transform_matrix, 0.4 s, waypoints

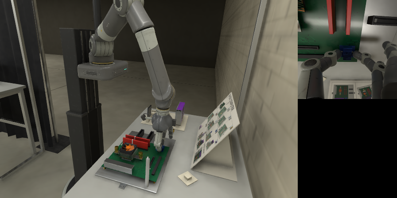R 501 -208 53, 0 5 -100, 0 100 5, 28, tips 0 -27 175, 30 95 176, 0 24 177, -30 96 176. Base. Camera 674 -950 566, -29 89 -34, 95 32 3
matrix: -1.000 -0.002 -0.001 0.501 -0.002 0.999 0.046 -0.208 0.001 0.046 -0.999 0.053; gripper: 0.028; thumb: 0.000 -0.027 0.175; index: 0.030 0.095 0.176; middle: 0.000 0.024 0.177; ring: -0.030 0.096 0.176
base: 0.000 0.000 0.000

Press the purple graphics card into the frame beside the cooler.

matrix: -1.000 -0.002 -0.001 0.502 -0.002 0.999 0.046 -0.208 0.001 0.046 -0.999 0.065; gripper: 0.032; thumb: 0.000 -0.028 0.176; index: 0.030 0.118 0.162; middle: 0.000 0.026 0.178; ring: -0.030 0.121 0.160
